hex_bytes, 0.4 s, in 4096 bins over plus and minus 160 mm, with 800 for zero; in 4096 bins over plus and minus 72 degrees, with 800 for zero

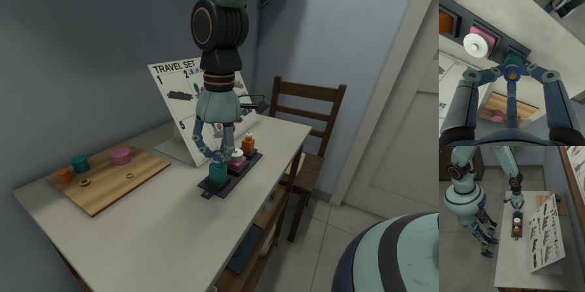R 1 246 391, 0 100 2, -55 1 -83, 25, tips 0 -20 146, 18 11 146, -18 10 146. Base. Camera 1144, 1 50 86, 100 -1 0

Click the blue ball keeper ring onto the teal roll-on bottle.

7FB7FA824800800800EEE8008537D97997CC7C18647C07C9800800800
